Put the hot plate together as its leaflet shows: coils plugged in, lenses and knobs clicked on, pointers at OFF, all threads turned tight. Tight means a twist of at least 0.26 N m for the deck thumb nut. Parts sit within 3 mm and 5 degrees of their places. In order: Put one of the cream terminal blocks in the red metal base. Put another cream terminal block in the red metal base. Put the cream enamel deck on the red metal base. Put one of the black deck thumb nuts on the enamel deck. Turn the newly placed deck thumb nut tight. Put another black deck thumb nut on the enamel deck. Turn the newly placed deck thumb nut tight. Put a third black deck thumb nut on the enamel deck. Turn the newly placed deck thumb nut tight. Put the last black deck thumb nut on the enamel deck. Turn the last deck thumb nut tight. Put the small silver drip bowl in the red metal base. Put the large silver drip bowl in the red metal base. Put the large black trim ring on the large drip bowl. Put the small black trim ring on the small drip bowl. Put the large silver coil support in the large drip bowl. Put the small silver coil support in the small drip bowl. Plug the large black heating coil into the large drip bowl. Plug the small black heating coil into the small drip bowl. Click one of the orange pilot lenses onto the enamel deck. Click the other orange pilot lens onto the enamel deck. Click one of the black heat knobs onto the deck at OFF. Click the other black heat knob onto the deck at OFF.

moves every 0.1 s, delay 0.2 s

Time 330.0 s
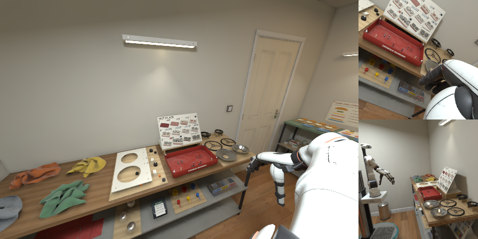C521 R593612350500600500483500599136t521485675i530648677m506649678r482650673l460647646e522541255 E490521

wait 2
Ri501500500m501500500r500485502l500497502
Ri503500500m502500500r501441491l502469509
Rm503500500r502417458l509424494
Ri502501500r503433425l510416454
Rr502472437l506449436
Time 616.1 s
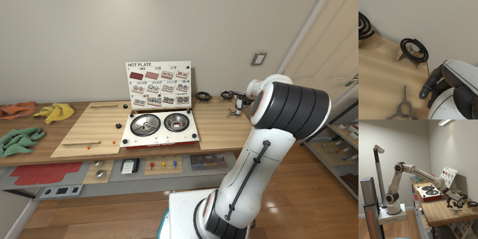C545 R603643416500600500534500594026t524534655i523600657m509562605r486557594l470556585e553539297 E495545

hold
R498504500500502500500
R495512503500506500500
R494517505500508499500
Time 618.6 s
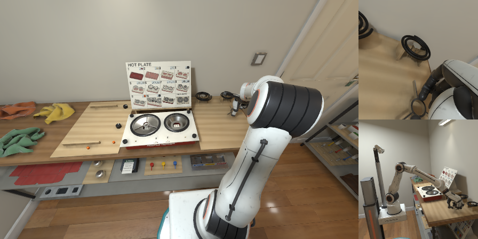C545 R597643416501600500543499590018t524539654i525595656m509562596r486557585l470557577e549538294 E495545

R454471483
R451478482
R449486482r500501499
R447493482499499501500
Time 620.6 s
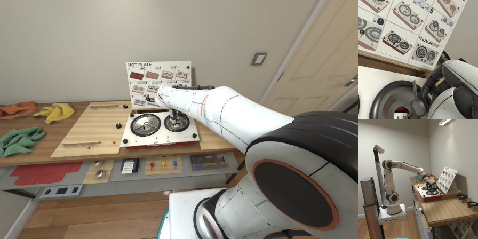C545 R496631382501600501541499591018t524539654i525594656m509563592r486560582l469559574e535531265 E495545

hold
R500508500496500505500
R500516499493500509500
R502515499494500507500
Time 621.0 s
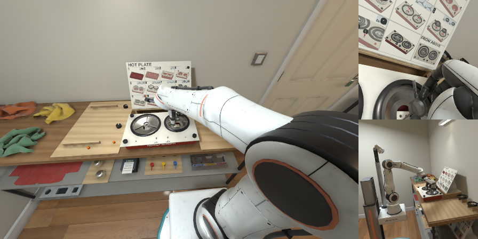C545 R496632382499600500540500592018t524539654i525595656m509563592r486560582l469559574e535531265 E495545

R502509500498500504500
R502504500
R503502501
R502501500502500498500
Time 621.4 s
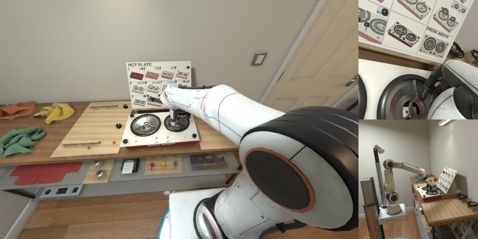C545 R496637381491599493539510591018t524539654i525595656m509563592r486560582l469559574e534531267 E495545

R501502499503500495500
R499502498504500494500
R499502499504500494500i500498500
Rt500501500i500499500
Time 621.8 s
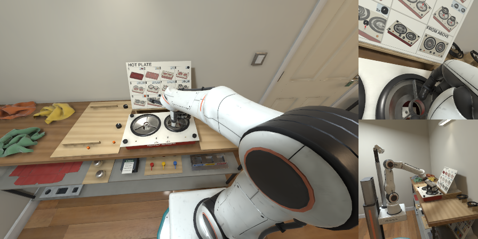C545 R496639381495600496540506592018t524539654i525594656m509563592r486560582l469559574e534531267 E495545

R501500501501500499500t500499500i500501500
Rt500498500i500501500
Ri500501500
hold
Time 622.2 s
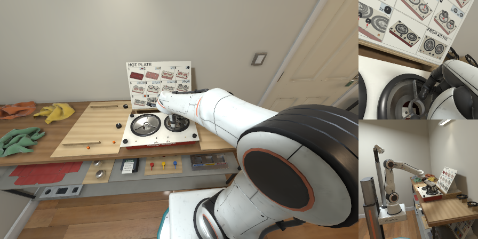C545 R496639382499600499540501592019t524539654i525595656m509563592r486560582l469559574e534531268 E495545

hold
R500488499
R500477499
R501472499m500499503r500499503l500499502
R501476499t500499500m500499508l500500504
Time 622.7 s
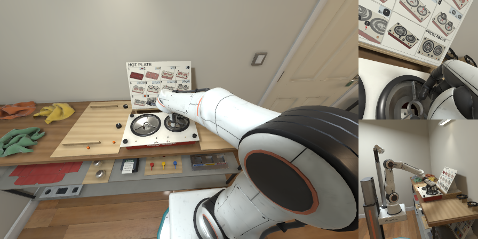C545 R496634382499600499540501592021t524537654i524596656m509563592r486560582l469559574e535531266 E495545

R501485500m500500509r500496505l500500505
Ri499501500m500500508r500497505l500500504
Rm500500505r500498505l501497505
Rm500500503l501498505
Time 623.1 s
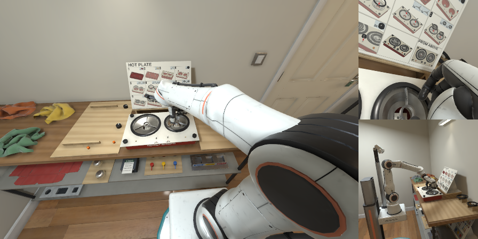C545 R496628382499600499540501592021t524537654i524596656m509562602r486556587l469558579e536531264 E495545

Ri500500501m500500502r500500503l500500501
Rt500496506i500506508m499500507r500501502
Rt500483517i501522519m498502529r500501502l500501499
Rt501466522i506539520m498530559r500501502l501500501
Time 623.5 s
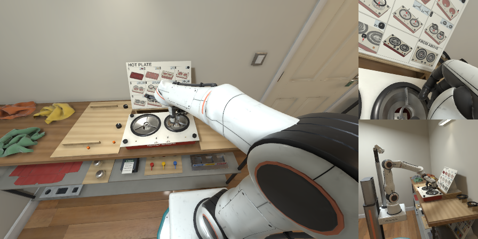C545 R496628382499600499540501592024t524535656i524599659m509561607r486556592l469557582e536531264 E495545

Rt501459514i506539510m500576561
Rt498468503i508520502m502573537l501499501
Rt497484498i505508499m502543510l500499501
Rt497494498i503504499m501521500
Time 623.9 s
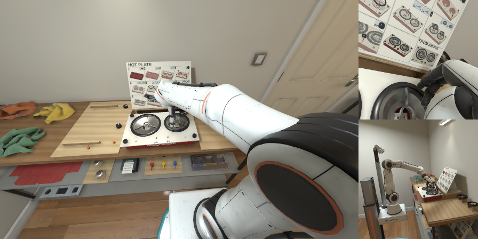C545 R496628382500600499540501592124t524491677i530645678m508628678r486557594l470557583e536531264 E495545

Rl500499501
hold
Rt500499500
hold
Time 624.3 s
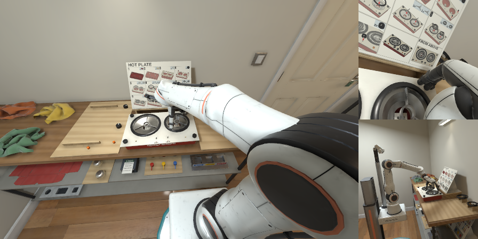C545 R496628382500600499540501592136t521485675i533648677m509648678r486557594l469556584e536531264 E495545

hold
R508490501500499500500t500506502i500497501m500497500
R519482503500498500500i500495501m500495500
R535483507500496500500m500495500
R547490511500495500500t500504501i501500500m500499500r500501499l501500499
R551496520501495500500t499500500i501500500m500499500r500501500l501500500
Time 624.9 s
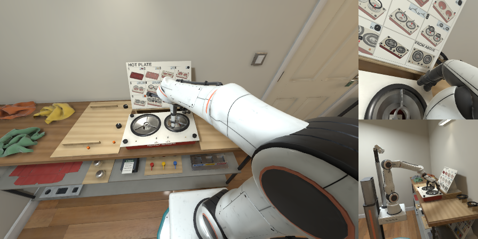C545 R502623383500600499538501593134t522489677i533644678m509645678r486557594l469555585e538531260 E495545

R547498528501496500500t500502500i500498500m500498500r500500499l501500499
R541500536501496499500t500504501i499496501m500497500r500500496l500501497
R536500542502497499500t500505501m500497500l501500496
R532500547502498499500t500497499i500501499m500501500r500500502l500500502
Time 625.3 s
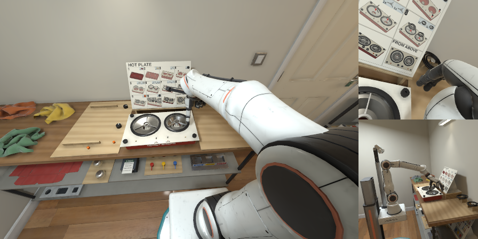C545 R523621393499600499530502595129t521492677i534642678m509643678r486557593l470555584e536531264 E495545

R529499549501498499500r500500503l500500503
R526499551501497499500l500500503
R524500551i500501500r500500501
R523500552503498500500
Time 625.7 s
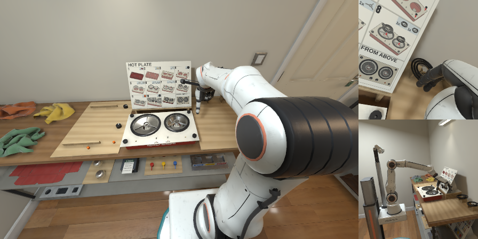C545 R536622414500600498526502597131t521490677i533642678m509643678r486557593l470556584e536533283 E495545

R521502552503498500500
R518504551502498499500
R513507551502498499500
R504510541
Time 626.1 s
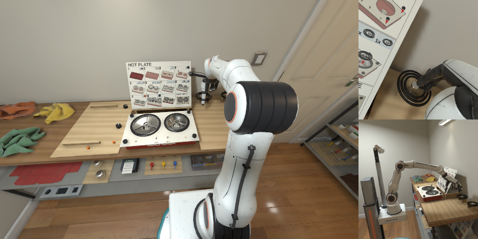C545 R546622437500600499522501597132t521490676i533643678m509643678r486557594l470556585e538541305 E495545

R496510528503499500500
R494506514
R496501504502500500500
hold
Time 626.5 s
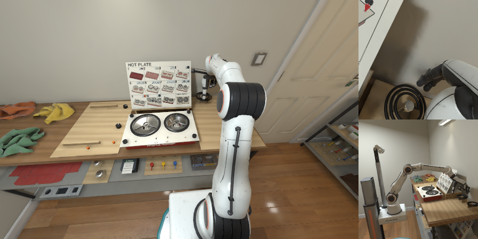C545 R548626452501600499520501598132t521490676i533643678m509643678r486557594l470556585e539549316 E495545

hold
hold
hold
R499499499
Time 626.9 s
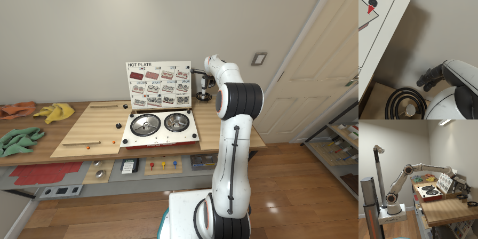C545 R547627453500600500520500598132t521490676i533643678m509643678r486557594l470556585e539549316 E495545

hold
R499500499
hold
R500499499
hold
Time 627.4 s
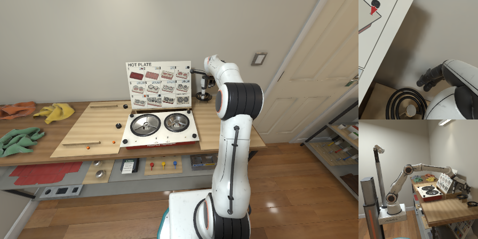C545 R547627453500600500520499598132t521490676i533643678m509643678r486557594l470556585e539549316 E495545

R505496496500496500500
R514493490500488500500
R515492491501481500500
R506494499501476501500
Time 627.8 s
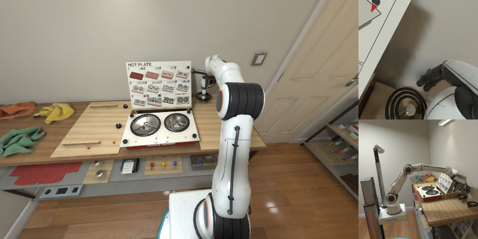C545 R548626452501600500516500599132t521490676i533643678m509643678r486557594l470556585e540548316 E495545

R499498506500474501500
R505500502500473501500
R513500495500473501500
R508501498501475502500
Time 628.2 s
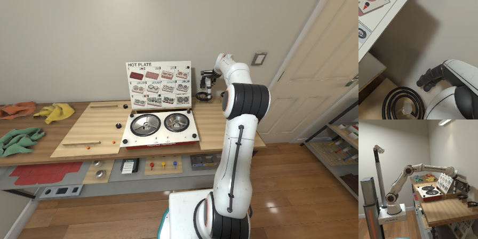C545 R552625452502600501474500596132t521490676i533643678m509643678r486557594l470556585e546551319 E495545

R495505508500479502500
R490506510499485501500
hold
R499499499
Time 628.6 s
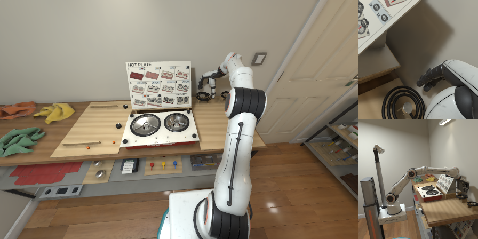C545 R552627454501600501445500583132t521490676i533643678m509643678r486557594l470556585e551560327 E495545

hold
hold
R498507502500498500500t500498500i500502500m500502500
R496516506501495500500
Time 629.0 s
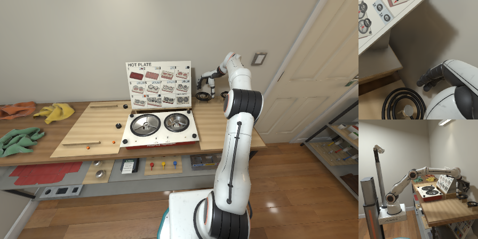C545 R551627454500600501444499583132t521490676i533643678m509643678r486557594l470556585e551561328 E495545

R496522506500496501500
R498522503500498501500
R500516501
R500508500m499502499
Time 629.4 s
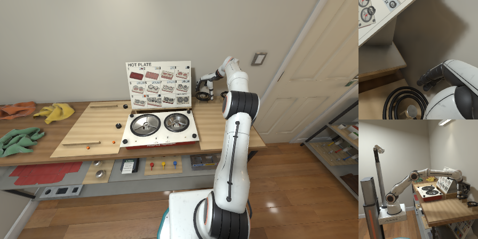C545 R550635456499600502439498579135t521488676i533645678m510643678r486557594l470556585e552565331 E495545

Rt500501500i500499500m498501499
Rt500505500i500495500m499496499
Rt500505500i500495500m499495500
Rt500505500i500496500m499495500
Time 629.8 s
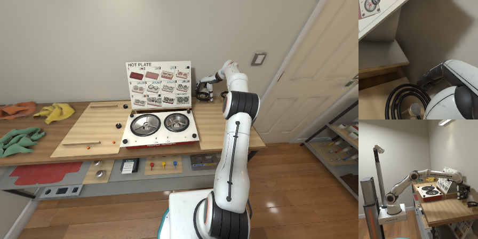C545 R550637456499600503439497579133t521489676i533644678m510643678r486557594l470556585e552565331 E495545

Rt500501500i500495500m499499500
Ri500498500
Rt500508501m499497500r500500499l500500499
Rt500516502i500496501m499494500r500500496l500500496
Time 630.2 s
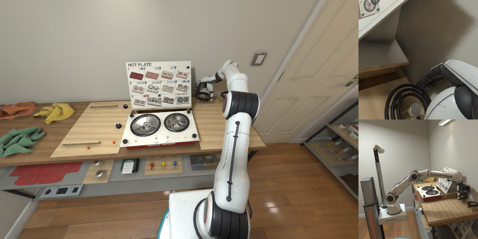C545 R550637456499600503439497579126t521491676i533638678m510638678r486557594l470556585e552565331 E495545

Rt500519503i500493502m499492501l501501496
R500493499r500500496l501501496
R500482499t500517502i499491501m499490500r500500496l501501496
R500472499r500500496
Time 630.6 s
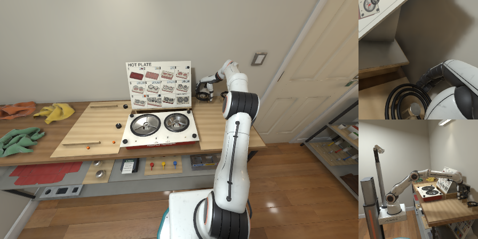C545 R550636456499600502439498579121t521495677i534638678m510637678r486557589l470556580e552565331 E495545

R499468498t501510500i500495500r500501496l500501497
R502467492t500507499i500495500m500496500r499501496l500501497
R506468485t500491498i501503499m500497500r499500508l500498508
R506480488t499494499i500501499m500495500
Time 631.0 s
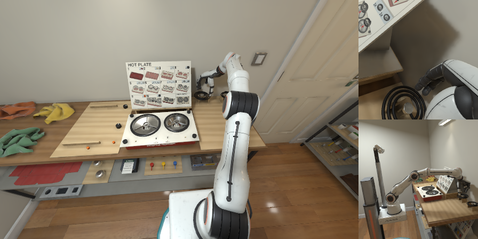C545 R550625456499600502440498580095t522513678i533629679m509628678r487557585l470558576e552565331 E495545

Rt500499499i500499499m500495500r500500508
R500501499t500503500m500495500
Rt500504500i500496500m500495500
Rt500504500i500495500m500495500
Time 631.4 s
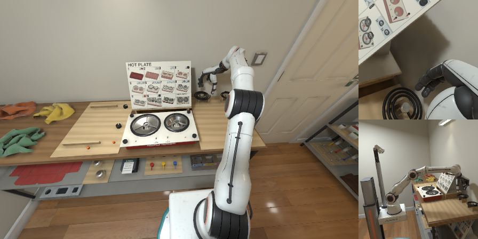C545 R552619452499600501440499580093t521510677i533627678m509621678r486557594l470555585e552561328 E495545

Ri500495500m500495500
R500499499t500503500i500495500m500495500
Rt500504500i500495500m500495500
Ri500495500m500495500
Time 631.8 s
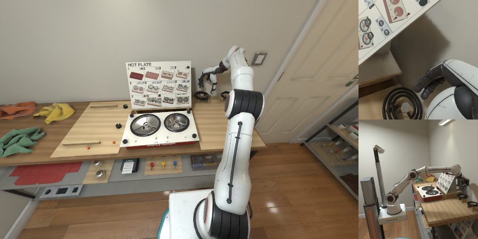C545 R552618452499600501440499580083t521514677i533621678m509615678r486557594l470555585e552561328 E495545

Rt500504500i500495500m500495500
Rt500504500i500495500m500495500
Rt500504500i500495500m500495500
Rt500504500i500495500m500495500
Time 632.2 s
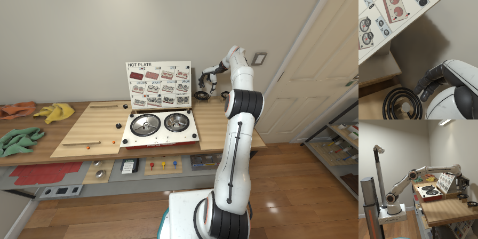C545 R552618452499600501440499580071t522519677i533615678m509608678r486557594l470555585e552561328 E495545

Rt500504500i500495500m500495500
Rt500504500i500495500m500495500
Rt500505500i500495500m500495500
Rt500505500i500495500m500495500
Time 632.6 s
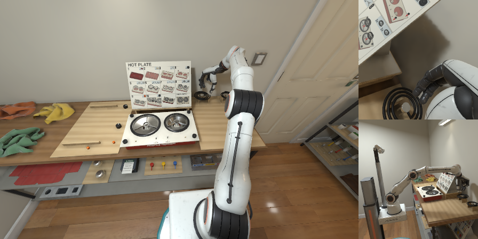C545 R552618452499600501440499580060t522524677i533608678m509602678r486557594l470555585e552561328 E495545

Rt500505500i500495500m500495500
Rt500505500i501495500m500495500
Rt500505500i501495500m500495500
Rt500505500i500495500m500495500
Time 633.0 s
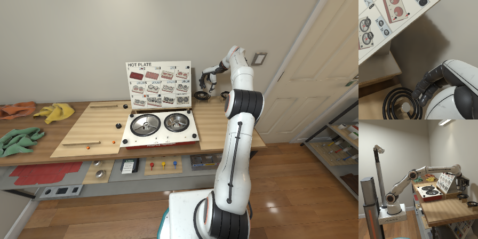C545 R552618452499600501440499580047t522530677i533601678m509595678r486557594l470555585e552561328 E495545

Rt500505500i500495500m500495500
Rt500505500i500495500m500495500
Rt500505500i500495500m500495500
Rt500506500i500495500m500495500
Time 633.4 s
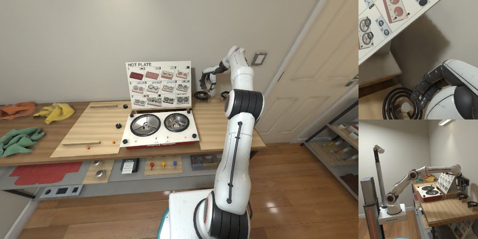C545 R552618452499600501440499580034t522536677i534595678m509589678r486557594l470555585e552561328 E495545

Rt499506500i500495500m500495500
Rt499506500i500495500m500495500
Rt500506500i500495500m500495500
Rt500506500i500495500m500495500
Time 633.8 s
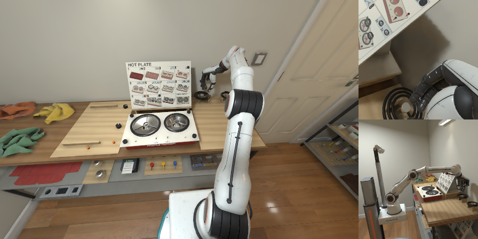C545 R552618452499600501440499580022t521542677i534589678m509583678r486557594l470555585e552561328 E495545

Rt500506500i500495500m500495500
Rt500506500i500494500m500495500
Rt500506500i500494500m500496500
Rt500503500i500497500m500501500
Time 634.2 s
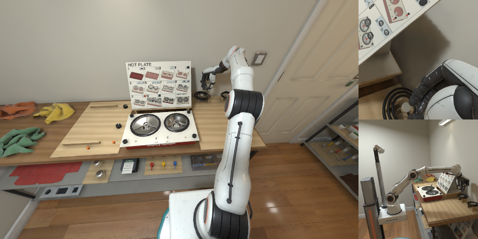C545 R552618452499600501440499580006t521551677i534582678m509576678r486557594l470555585e552561328 E495545

R498502501500506500500t500495500i500505500m500511500
R496506504500515500500
R493509507500522499500i500505500
R491511509500527499500
